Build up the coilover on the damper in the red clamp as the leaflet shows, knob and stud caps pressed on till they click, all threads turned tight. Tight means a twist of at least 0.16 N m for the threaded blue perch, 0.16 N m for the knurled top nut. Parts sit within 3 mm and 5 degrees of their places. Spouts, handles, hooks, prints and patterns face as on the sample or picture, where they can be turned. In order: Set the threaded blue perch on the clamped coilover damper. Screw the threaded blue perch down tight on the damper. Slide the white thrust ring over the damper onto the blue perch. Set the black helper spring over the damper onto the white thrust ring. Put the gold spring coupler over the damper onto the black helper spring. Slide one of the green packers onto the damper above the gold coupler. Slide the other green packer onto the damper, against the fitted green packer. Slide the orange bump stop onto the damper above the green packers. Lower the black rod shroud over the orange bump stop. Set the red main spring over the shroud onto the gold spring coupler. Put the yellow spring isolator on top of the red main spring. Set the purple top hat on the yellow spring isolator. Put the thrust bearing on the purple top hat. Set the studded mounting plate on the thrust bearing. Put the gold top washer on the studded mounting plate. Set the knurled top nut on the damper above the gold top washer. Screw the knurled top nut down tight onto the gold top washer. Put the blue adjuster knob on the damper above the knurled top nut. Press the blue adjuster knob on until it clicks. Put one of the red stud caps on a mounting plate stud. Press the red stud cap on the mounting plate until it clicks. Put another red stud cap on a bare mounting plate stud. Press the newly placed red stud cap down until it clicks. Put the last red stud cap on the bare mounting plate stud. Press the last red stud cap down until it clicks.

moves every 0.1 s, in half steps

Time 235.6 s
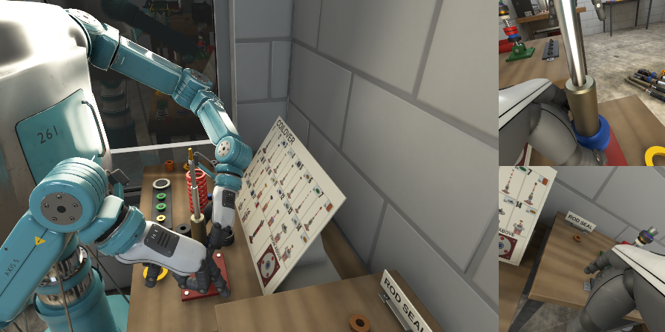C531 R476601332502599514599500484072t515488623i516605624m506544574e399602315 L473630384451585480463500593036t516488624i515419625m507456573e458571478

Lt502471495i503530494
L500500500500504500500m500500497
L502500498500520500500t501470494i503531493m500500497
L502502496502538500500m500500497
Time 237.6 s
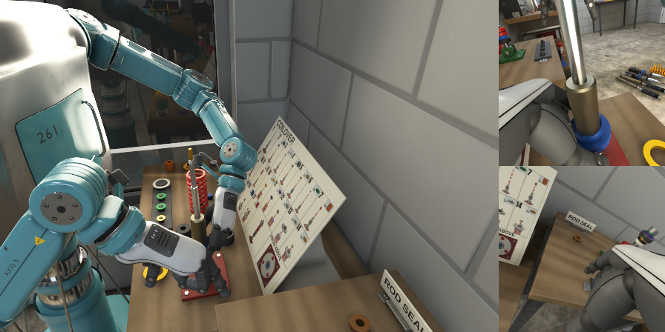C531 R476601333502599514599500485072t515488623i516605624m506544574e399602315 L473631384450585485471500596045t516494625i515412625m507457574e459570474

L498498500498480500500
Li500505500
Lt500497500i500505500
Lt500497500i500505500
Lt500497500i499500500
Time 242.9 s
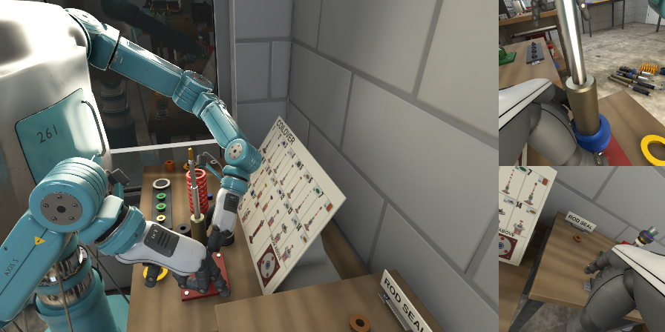C531 R476601333502599514599500485072t515488623i516605624m506544574e399601315 L473631384449585487474500597045t515494625i516413625m507457574e459571471

L498498502498464500500t500496500i500505500
L500498500498482500500
Li499505500
Lt500497500i499505500
Lt500497500i500505500
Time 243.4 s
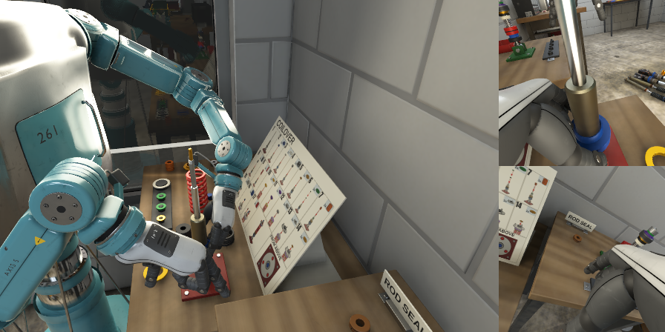C531 R476601332502599514599500484072t515488623i516605624m506544574e399602315 L473630384451585480463500593038t515490625i515419625m507457574e458570478

Lt500497500i501500500
Lt500501500i500501500
Lt501492499i501510499m500500499
Lt501481498i501521497m500500497
Lt502471495i503530494
L500502500500504500500m500500497
L500502498500520500500t502470494i503531493m500500497
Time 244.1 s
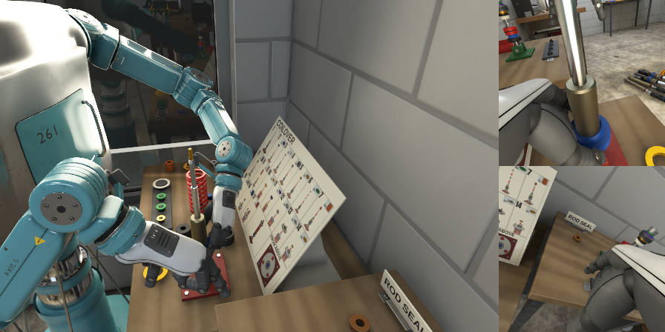C531 R476601332502599514599500484072t515488623i516605624m506544574e399602315 L473630384451585480463500593034t515487624i515421625m507457571e458570477

L502502498502538500500m500500497
L502502496502556500500m500500497
L501502494502566500500m500500497
L501502494500570500500
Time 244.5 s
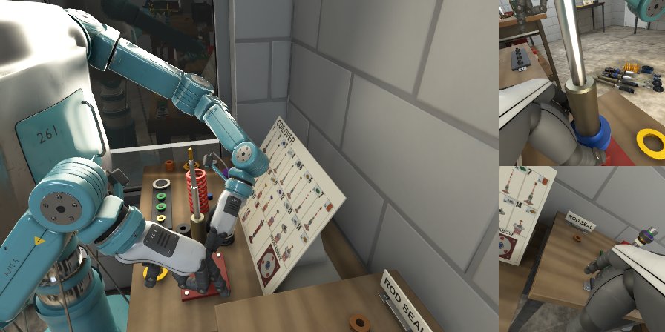C531 R476601332502599514599500484072t515488623i516605624m506544574e399602315 L473631383447585499499500600034t516487625i514421625m507456567e461570463

L499502494500566500500m500500497
L500502496502554500500
L500502498502540500500
Lt500471494m500499498
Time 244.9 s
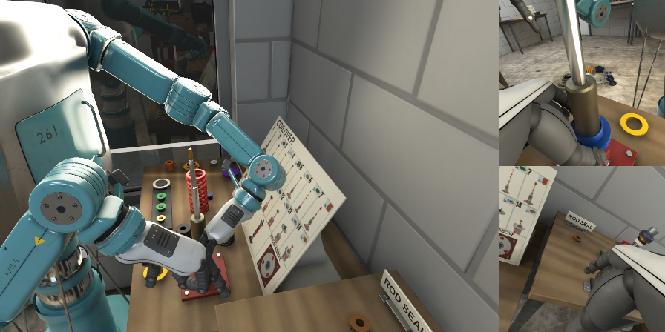C531 R476601332502599514599500484072t515488623i516605624m506544574e399602315 L473631383450585519538501593034t516487625i514421625m507456564e461567440

hold
hold
Lt500482497i503519497
Lt500497500i500503500m500500501
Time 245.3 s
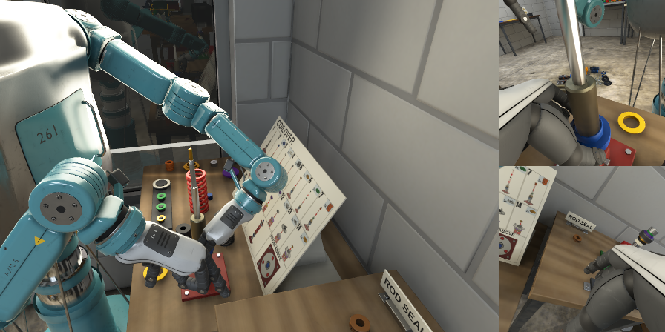C531 R476601332502599514599500484072t515488623i516605624m506544574e399602315 L473631383451585521540501592034t516487625i514420625m507455563e461567438

Lt500501500i500499500
Lt500502500
Lt500502500i500499500
L500500500t500503500i500499500
Lt500506500i500494500m500501503
Li501494500m500501506
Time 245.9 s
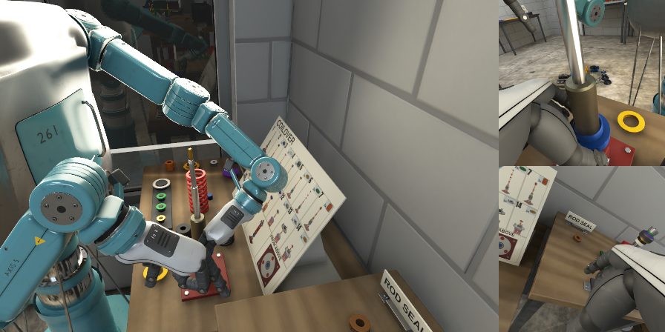C531 R476601332502599514599500484072t515488623i516605624m506544574e399602315 L473631383451585521540500592041t516491625i514415625m507456564e461567439

Lt499503500i501497500m500500506
Lm500500506
L500500500500496500500m500500505
L500502502500480500500t500499500
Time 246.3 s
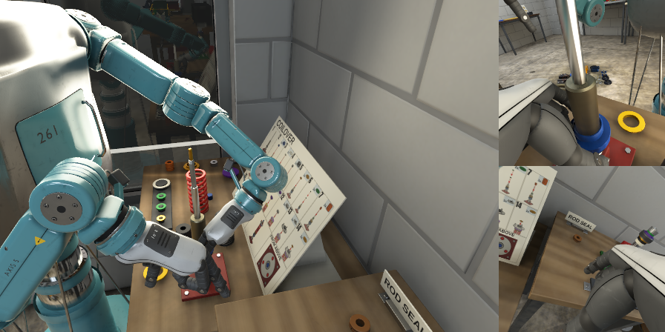C531 R476601332502599514599500484072t515488623i516605624m506544574e399602315 L473631383451585521539500592046t515494625i515412625m507456572e461567439

L500502504500462500500e510512585
L501502508500444500500
L501500508500434500500
L499500508500430500500
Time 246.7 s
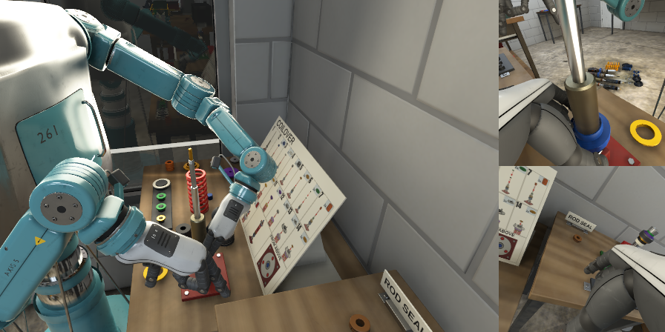C531 R476601332502599514599500485072t515488623i516605624m506544574e399602315 L473631384447585506510499600045t515494625i515412625m507456574e461570460

L499498506498434500500
L496498504498446500500e484496574
L498498502498462500500t500497500i500505500
L500498500498480500500
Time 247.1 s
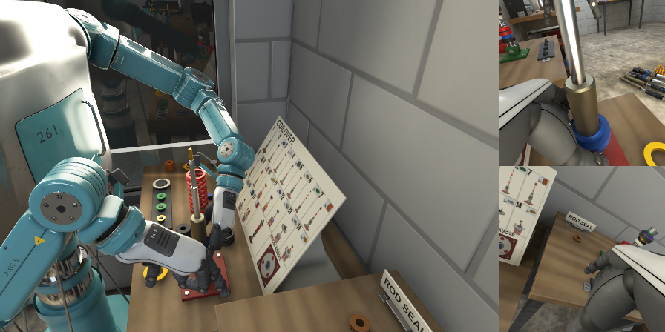C531 R476601332502599514599500484072t515488623i516605624m506544574e399601315 L473631384451585482465500594044t515493625i515413625m507456574e458570477

Lt500497500i500505500
Lt500497500i500505500
Lt500497500i500505500
Lt500497500i501500500
Lt500493500i501508500
Lt501482498i502519497m500500497
Lt502472495i503530494
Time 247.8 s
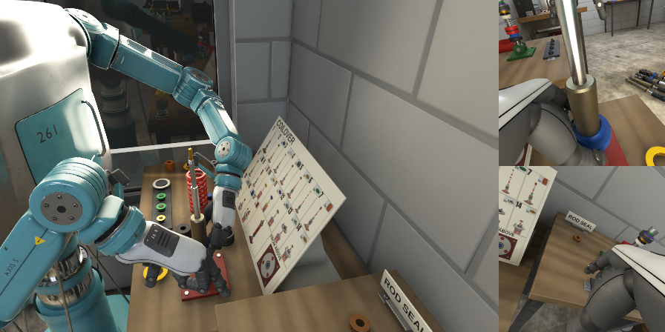C531 R476601332502599514599500484072t515488623i516605624m506544574e399601315 L473631384451585480462500593036t515488625i515420625m507456572e458570478

Lt502472495m500500497
L500500500500506500500t502470494i503531493m500500497
L500500498500522500500m500500497
L500502496502538500500m500500497
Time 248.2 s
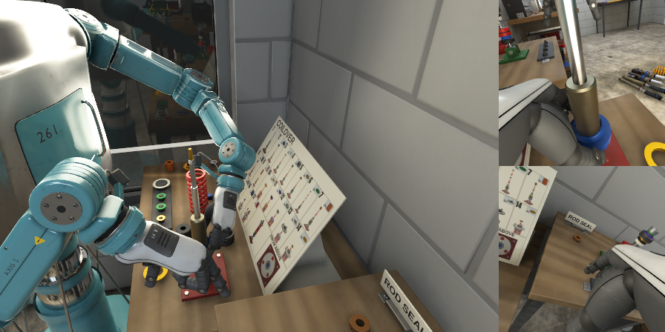C531 R476601332502599514599500484072t515488623i516605624m506544574e399601315 L473631384449585485472500596035t515488625i514420625m507456568e458570475

L499502494502554500500
L499502494500566500500m500500497
L499502494500572500500
L497502494502566500500t501482497i502519497m500500499
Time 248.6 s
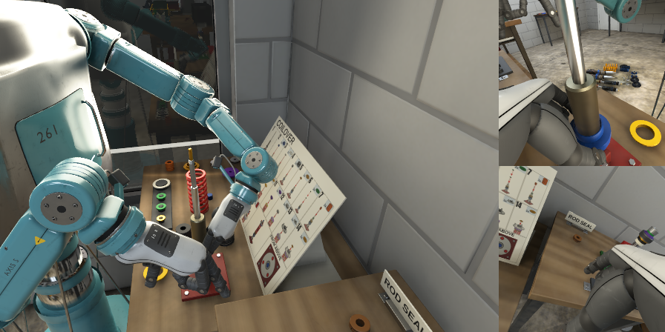C531 R476601332502599513599500484072t515488623i516605624m506544574e399601315 L473631383448585506512501599035t515487625i514420625m507456566e461570456

L498502496502554500500t500497500i501503500m500500501
L498500498502538500500t500501500i500499500m500500502
L500500500502520500500t500501500i500499500
L500502502500500500500t500501500i500499500
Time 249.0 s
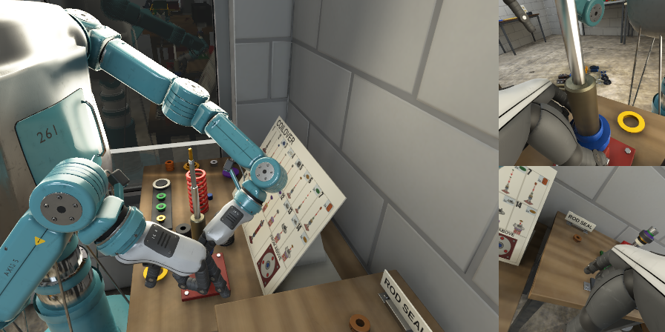C531 R476601332502599514599500484072t515488623i516605624m506544574e399601315 L473631383451585521540500592038t515490625i514417625m507456567e460566438

L500502504500480500500t500502500i500498500
L503502506500462500500t500506500i500494500m500500502e512512587
L503500506500444498500t500504500i501494500m500500504
L501500506500434500500i501497500m500500505
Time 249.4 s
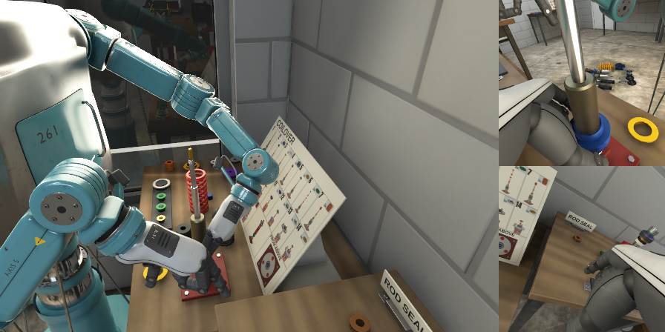C531 R476601332502599514599500484072t515488623i516605624m506544574e399602315 L473631383448585506510500599045t515494625i514412625m507456570e462569454

L499498508500430500500i501500500m500500504
L499498506498434500500m500500503
L498498504498444500500t500499500
L498498502498462502500t500496500i500505500e491492547
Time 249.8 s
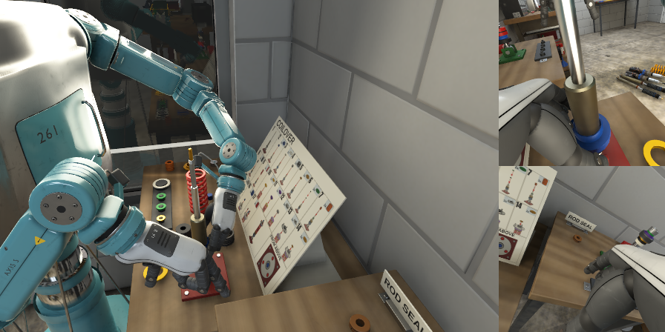C531 R476601333502599514599500485072t515488623i516605624m506544574e399602315 L473631384450585485470500595045t515494625i515412625m507456574e459570475

L498498502498482502500i500506500
L500500500t500496500i500506500
Lt500497500i500505500
L500500500500500500500t500497500i500505500
